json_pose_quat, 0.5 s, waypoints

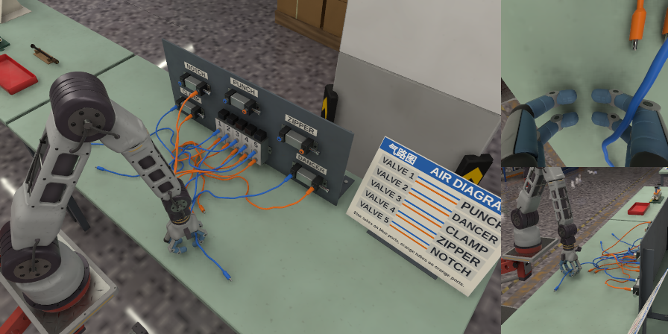R 624 -147 4, 0 0 -100, 94 -34 0, 18, tips 18 -17 130, 18 17 130, -18 18 131, -18 -17 131. Base. Camera 278 -740 1089, 50 45 -74, 65 -76 -2
{"arm": {"position": [0.624, -0.147, 0.004], "rotation": [0.001, 0.819, 0.574, 0.000], "gripper": 0.018, "thumb": [0.018, -0.017, 0.130], "index": [0.018, 0.017, 0.130], "middle": [-0.018, 0.018, 0.131], "ring": [-0.018, -0.017, 0.131]}, "base": [0.000, 0.000, 0.000]}

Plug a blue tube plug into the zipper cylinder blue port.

{"arm": {"position": [0.624, -0.147, 0.030], "thumb": [0.018, -0.018, 0.131], "index": [0.018, 0.018, 0.130]}}
